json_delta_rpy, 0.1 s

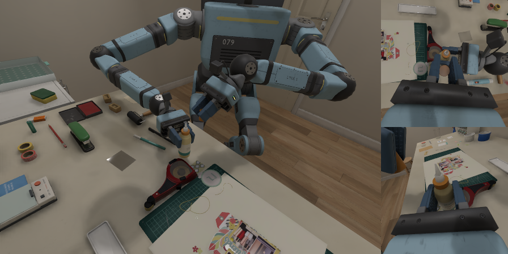R 664 -246 110, 83 55 -14, 55 -83 0, 34. L 645 -205 197, 46 -65 -61, -82 -57 0, 20. Camera 1094 -244 493, -79 2 -61, -2 100 6

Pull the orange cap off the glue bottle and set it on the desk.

{"right": {"position": {"x": 6.5, "y": -2.1, "z": -0.9}, "rotation": {"roll": 0.0, "pitch": 0.0, "yaw": -2.3}, "grip": 0.26}, "left": {"position": {"x": -3.1, "y": 12.4, "z": -18.8}, "rotation": {"roll": 0.0, "pitch": 0.3, "yaw": 2.7}, "grip": 0.00}}
